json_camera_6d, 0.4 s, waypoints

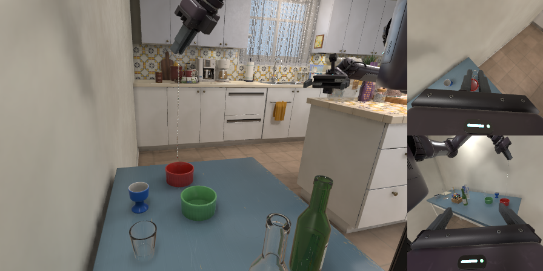R 432 -181 799, -63 33 -70, -77 -18 61, 110. L -67 -230 584, -58 61 54, 50 -25 83, 14. Camera 354, 3 -95 -31
{"right": {"position": [0.432, -0.181, 0.799], "rotation": [-0.071, -0.928, -0.366, -0.771, -0.182, 0.610], "gripper": 0.110}, "left": {"position": [-0.067, -0.230, 0.584], "rotation": [-0.642, -0.748, 0.166, 0.505, -0.250, 0.826], "gripper": 0.014}}

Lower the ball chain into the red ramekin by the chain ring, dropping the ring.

{"right": {"position": [0.432, -0.181, 0.799], "rotation": [-0.070, -0.928, -0.367, -0.771, -0.183, 0.610], "gripper": 0.110}, "left": {"position": [-0.073, -0.085, 0.635], "rotation": [-0.641, -0.750, 0.165, 0.505, -0.250, 0.826], "gripper": 0.011}}
